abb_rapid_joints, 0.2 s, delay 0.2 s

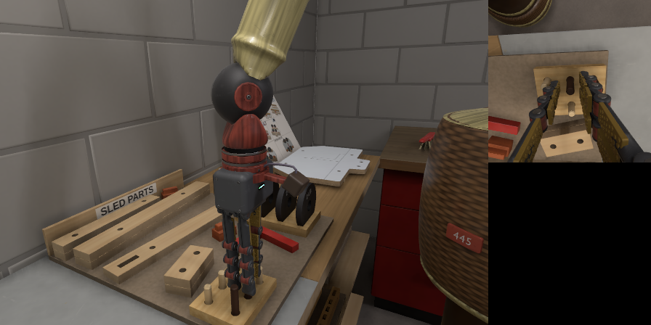R joints 9 28 40 88 0 24 41, 564 -82 77, 0 0 -100, 76 64 0, 29. Torso joints 424. Base. Camera 707 321 390, -32 -90 -29, -94 34 -3
MoveAbsJ [8.8,27.9,40.3,87.6,-0.1,23.9,41.2], vmax, fine, tool0;
g_MoveTo 29.5;
Set_torso [423.8];
Set_base [0.0,0.0,0.0];

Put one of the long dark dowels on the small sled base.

MoveAbsJ [8.8,28.1,40.3,87.5,-0.2,24.1,41.2], vmax, fine, tool0;
g_MoveTo 0.4;
